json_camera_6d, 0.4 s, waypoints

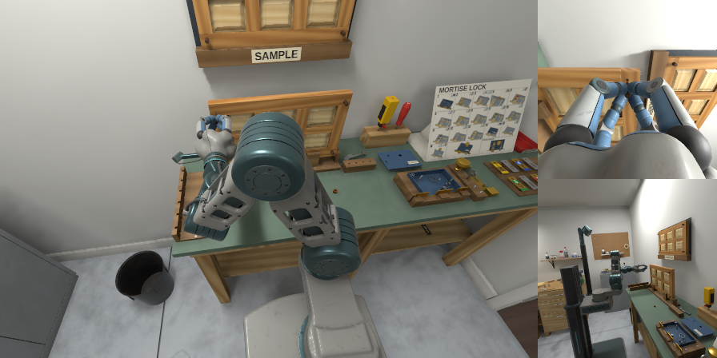R -155 -165 692, -15 -74 65, 70 -55 -46, 6, tips 0 -11 157, 13 0 157, 0 13 158, -12 0 157. Base. Head -9 49. Camera 656, 0 -66 -75
{"arm": {"position": [-0.155, -0.165, 0.692], "rotation": [-0.700, -0.389, -0.599, 0.699, -0.547, -0.461], "gripper": 0.006, "thumb": [0.000, -0.011, 0.157], "index": [0.013, 0.000, 0.157], "middle": [0.000, 0.013, 0.158], "ring": [-0.012, 0.000, 0.157]}, "base": [0.000, 0.000, 0.000], "head": [-0.149, 0.848]}

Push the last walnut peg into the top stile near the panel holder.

{"arm": {"position": [-0.155, -0.168, 0.695], "rotation": [-0.701, -0.388, -0.598, 0.697, -0.548, -0.462], "gripper": 0.000, "thumb": [0.000, 0.003, 0.149], "index": [-0.010, 0.000, 0.144], "middle": [0.001, -0.012, 0.142], "ring": [0.009, 0.000, 0.144]}, "base": [0.000, 0.000, 0.000], "head": [-0.150, 0.848]}
